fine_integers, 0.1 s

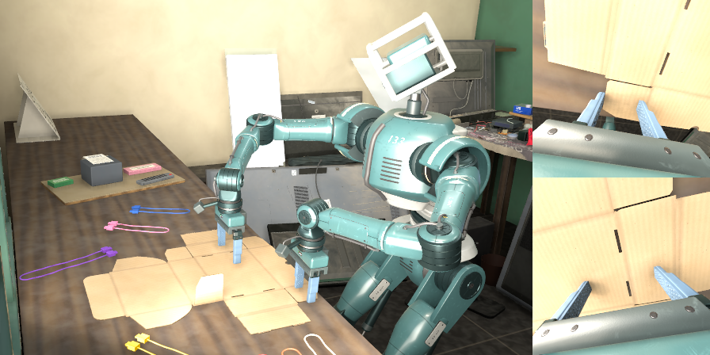R 518 -113 815, 0 0 -100, 2 -100 0, 110. L 419 161 815, 1 -6 -100, 0 -100 6, 57. Base. Camera 1025 1261 1516, -39 -87 -31, -92 40 3
51780,-11267,81474,-31411,-283,26,10998,41912,16136,81457,30770,26,137,5661,0,0,0

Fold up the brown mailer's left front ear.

51853,-11188,79885,-31407,-307,78,11000,41982,15431,81457,30660,17,51,5548,-8,-16,-1
